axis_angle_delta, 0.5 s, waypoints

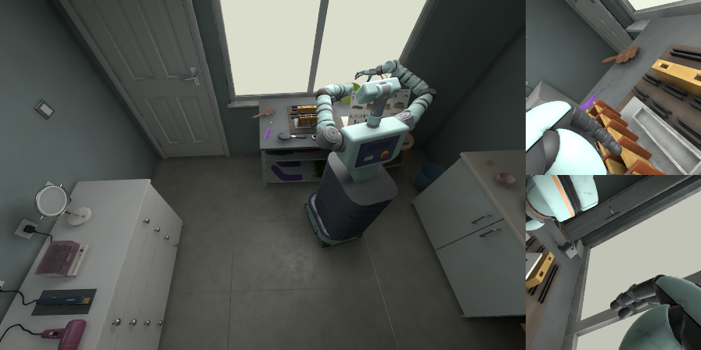R 589 -259 1065, 38 12 -92, 49 82 30, 72, tips 13 -3 105, 17 81 105, 4 82 105. L 546 -3 909, 2 7 -100, -29 -96 -7, 13, tips 13 -21 104, 13 -57 105, 6 -37 61. Base. Camera -639 758 1996, 56 -11 -82, -25 -97 -4

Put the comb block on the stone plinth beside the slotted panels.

right position: 0.0 0.0 -0.1; gripper: 7.2; thumb: 0.0 0.0 0.0; index: 0.0 0.0 0.0; middle: 0.0 0.0 0.0
left position: 11.9 5.3 3.2; rotation: -0.16 0.14 -0.98 35.0; gripper: 1.3; thumb: 0.0 0.0 0.0; index: 0.0 0.0 0.0; middle: 0.0 0.0 0.0
base: 0.0 0.0 0.0
